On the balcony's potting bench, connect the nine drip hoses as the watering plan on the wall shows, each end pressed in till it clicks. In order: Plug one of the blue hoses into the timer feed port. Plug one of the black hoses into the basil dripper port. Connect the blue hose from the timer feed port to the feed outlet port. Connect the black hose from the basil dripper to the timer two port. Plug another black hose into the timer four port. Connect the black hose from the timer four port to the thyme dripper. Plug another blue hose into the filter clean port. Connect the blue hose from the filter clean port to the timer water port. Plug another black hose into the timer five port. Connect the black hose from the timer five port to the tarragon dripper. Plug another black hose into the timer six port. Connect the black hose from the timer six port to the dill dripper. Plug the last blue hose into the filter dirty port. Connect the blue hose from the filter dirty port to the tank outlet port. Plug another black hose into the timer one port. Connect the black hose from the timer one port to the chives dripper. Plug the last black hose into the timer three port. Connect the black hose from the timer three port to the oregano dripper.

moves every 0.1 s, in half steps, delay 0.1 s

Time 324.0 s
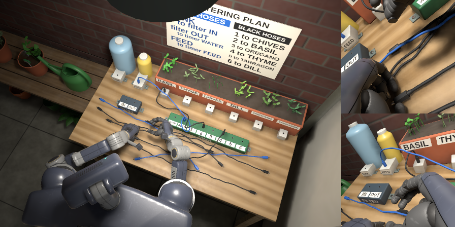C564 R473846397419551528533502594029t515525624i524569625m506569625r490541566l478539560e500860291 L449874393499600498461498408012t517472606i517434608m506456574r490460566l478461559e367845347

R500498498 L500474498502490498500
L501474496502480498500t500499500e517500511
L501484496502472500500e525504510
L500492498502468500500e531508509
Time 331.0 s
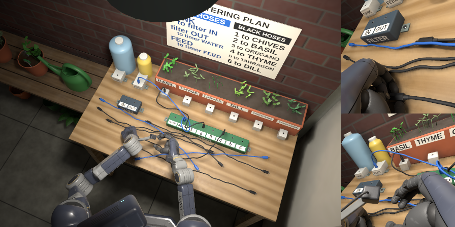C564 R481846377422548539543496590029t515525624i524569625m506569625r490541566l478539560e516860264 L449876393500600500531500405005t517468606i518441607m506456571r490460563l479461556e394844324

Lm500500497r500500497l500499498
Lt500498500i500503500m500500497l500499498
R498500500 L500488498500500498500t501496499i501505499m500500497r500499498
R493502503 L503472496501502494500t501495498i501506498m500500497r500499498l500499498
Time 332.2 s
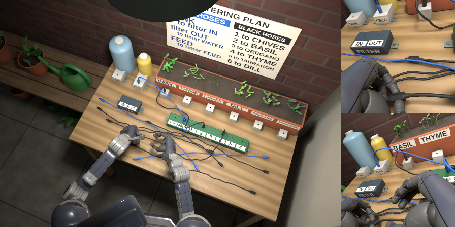C564 R476848380422548539543496590029t515525624i524569625m506569625r490541566l478539560e517860266 L455865391535594500514495401002t518466606i519443607m506455563r490458556l478458551e388848314

R489502504 L513494492502512472500
R491504505 L515494492504512472500
R489504504 L515496492504512472500
R490502502 L513496492502514472500
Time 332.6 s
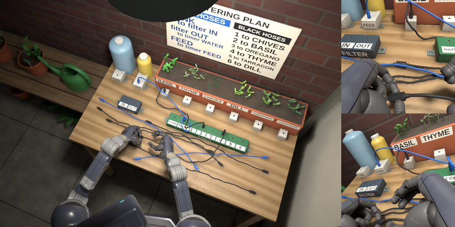C564 R474849381422548540544496590029t515525624i524569625m506569625r490541566l478539560e518860268 L460864389556583497502496400002t518466606i519443607m506455563r490458556l478458551e389853304

R491502503 L513496494502514474500
R491502505 L515496494502512474500
R489502506 L515496492502510474500e498504484
R489504504 L511496494501508478500e498502490
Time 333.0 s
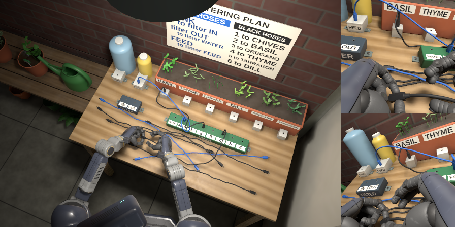C564 R471849382422548540544496590029t515525624i524569625m506569625r490541566l478539560e518860269 L463863388570571493492498400002t518466606i519443607m506455563r490458556l478458551e390854301

R494502501 L507498495502506486500
R498500500
hold
hold
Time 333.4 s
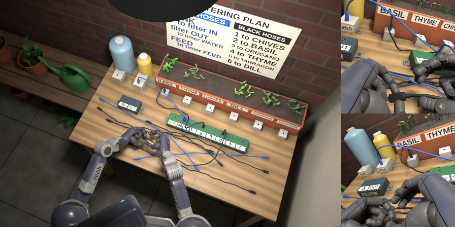C564 R470850384422548540544496590029t515525624i524569625m506569625r490541566l478539560e519860270 L465862387577563491488500401002t518466606i519443607m506455563r490458556l478458551e390855299

hold
hold
hold
L503500496
hold
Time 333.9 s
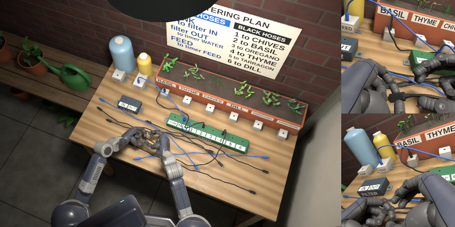C564 R470850384422548540544496590029t515525624i524569625m506569625r490541566l478539560e519860271 L465862387577563491488500401002t518466606i519443607m506455563r490458556l478458551e390855298

hold
hold
hold
hold
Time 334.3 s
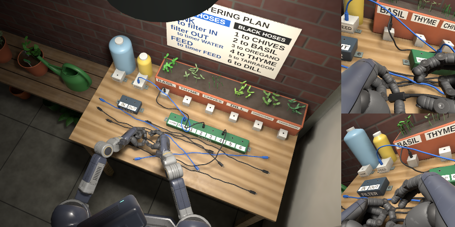C564 R470850384422548540544496590029t515525624i524569625m506569625r490541566l478539560e519860271 L465862387577563491488500401002t518466606i519443607m506455563r490458556l478458551e390855298

R496512499502498500500t500504500i500496500m500496500
R491526503502498502500
R489532504501498504500t500501500i500499500m500499500
R491528503t500504499i500499500m500499499r500500499l501500499
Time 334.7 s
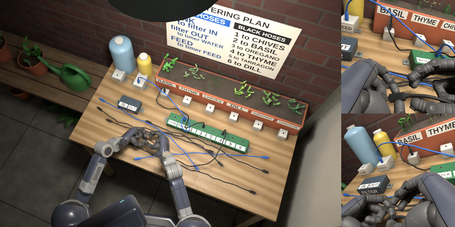C564 R469854384421547539543496590022t515528624i524565625m506565625r490541566l478539560e518860270 L465862387577563491488500401002t518466606i519443607m506455563r490458556l478458551e390855298

R496516501500498502500t500501500m500499500r500499500l501500500
Rt500504499m500498500r500500499l500500499
Rt500507498i500497499m500496499r500500497l500500498
Rt500512497i499495499m500495498
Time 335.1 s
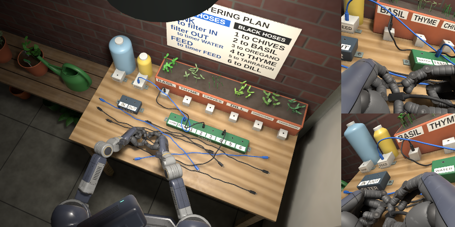C564 R468857385420546538542497591019t516530624i524565625m506564625r490540566l479539559e518860269 L465862387577563491488500401002t517466606i519443607m506455563r490458556l478458551e390855298

Rr500500497l501500497
Rt499493502i500502501m500503501r500500502l500500502
Rt499488503r500500502l500500502
Rt499487503m500504502
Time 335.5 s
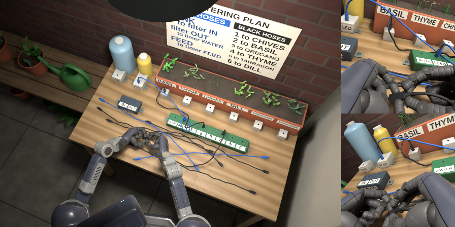C564 R468857385420546538542497591012t515535623i523562625m506562624r490540564l479539558e518860269 L465862387577563491488500401001t517465606i519443607m506455563r490458556l478458551e390855298

Rt500491502r500500502l500500501
Rt500493501r500500501
hold
Rt500496501
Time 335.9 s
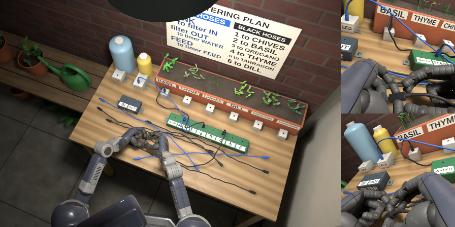C564 R468857385420546538542497591023t515527625i523564625m506565625r490540566l479539560e518860269 L465862387577563491488500401001t516465606i519443607m506455563r490458556l478458551e390855298

Rt500498501
hold
Rt501499500
R498500498t501499500 Lt503494497r500499500
R496500497t501500500
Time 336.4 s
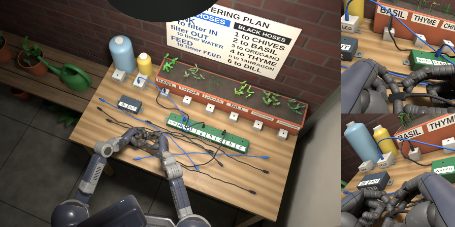C564 R468857385420546538542497591023t515526625i523564625m506565625r490540566l479539560e518860269 L465862387577563491488500401001t516465606i519443607m506455563r490458556l478458551e390855298

R496502499
R496502499t500501500
hold
hold
hold
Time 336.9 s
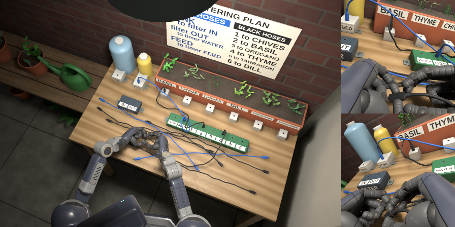C564 R467857385420546538542497591022t515528625i523564625m506565625r490540566l479539560e518860269 L465862387577563491488500401001t516465605i519443607m506455563r490457556l478458551e390855298

Rt500506500i500496500m500495500
hold
Rt500506500i500495500m500495500
Rt500508499i500495500m500495500
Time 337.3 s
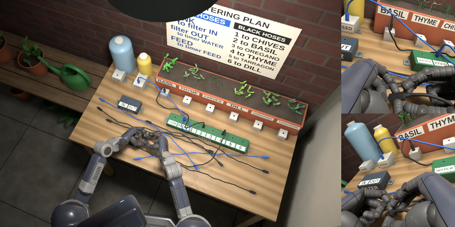C564 R467857385420546538541497591016t515530625i523561625m506561625r490540566l479539560e518860269 L465862387577563491488500401001t516465605i519443607m506455563r490457556l478458551e390855298

Rt500508499i500495500m500495500
Rt500508499i500495500m500495500
Rt500507500i500495500m500494500
Rt500506500i500494500m500494500 L503498496
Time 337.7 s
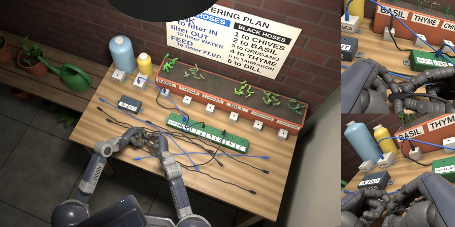C564 R467857385420546538542497591004t515537625i524556626m506556626r490540566l479539560e518860269 L465862387577563491488500401001t516465605i519443607m506455563r490457556l478458551e390855298

Rt500501499i500494499m500499499
Rt500505498i500497499m500497498
Rt500510497i499497498m500495497r500500499l500500499 Lt503495498i501507497
Rt500511497m500494498r500500497l501500497
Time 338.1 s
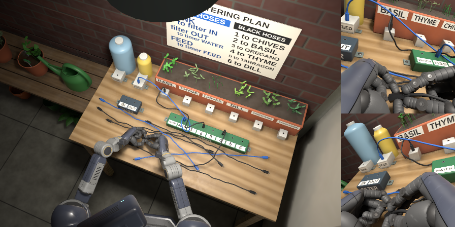C564 R467857385420546538542497591001t515538625i524552626m506554626r490540566l479539560e518860269 L465862387577563491488500401001t517465605i519443607m506455563r490457556l478458551e390855298

hold
Rr500500497
Ri499496499r500500497l500500498
hold
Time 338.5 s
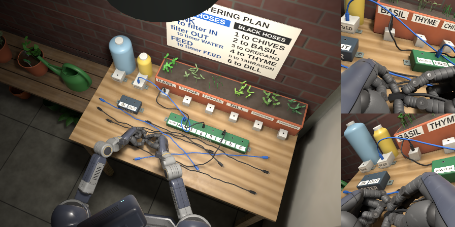C564 R467857385420546538542497591000t516539625i524553625m506555627r490540563l479539557e518860269 L465862387577563491488500401001t517465605i519443607m506455563r490457556l478458551e390855298

Rr500500497l500500498
hold
Rr500501498l500501498
Lt502497499i501504498
Rt500508498l500501499 Lt499500500i500501500
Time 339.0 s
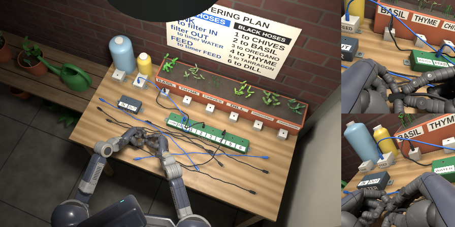C564 R467857385420546538542497591000t516539625i524553626m506555627r491540559l479540554e518860269 L465862387577563491488500401001t517465605i519443607m506455563r490457556l478458551e390855298

Ri499497499m500495498r499501499 Lt500502500i500499500
Rr499501500 Lt500503501i499497500
L503498496500502500500t501505501i500496499
Rl500500501 Lt501508501i499491500m500501503r500501502l500501501
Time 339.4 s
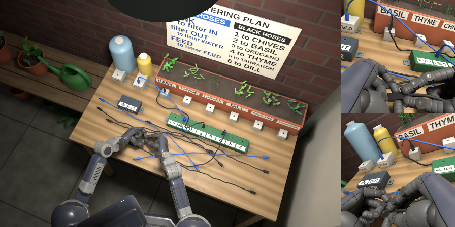C564 R467857385420546538542497591000t516540625i524553626m507554627r490541559l478541553e518860269 L465862387577563491488500401004t516467605i518440607m506455563r490457556l478458551e390855298

L503500496t501518501i498485500m500500506r500502504l501503503
Lt500517500m500502505r500501503l500501504
R500498498502500500500 Lt500512499m500500508r500501506l501501503
Lt500502500m500500508l500499504
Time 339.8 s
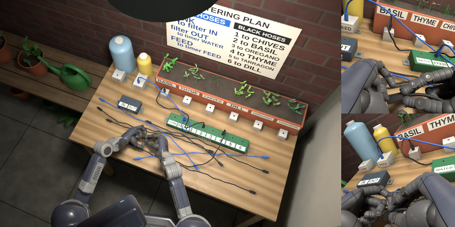C564 R467857385420546538542497591000t515540625i524553626m507554627r490542559l478541554e518860269 L465862387577563490487500401027t516483607i516426607m506457568r490459560l478460554e390855299

Lt500498499m500499508r500501505
Lm499499506r500500502l500500503
R498494498 L496498497t500498500m499499505r500500502
R498492498 L484494500
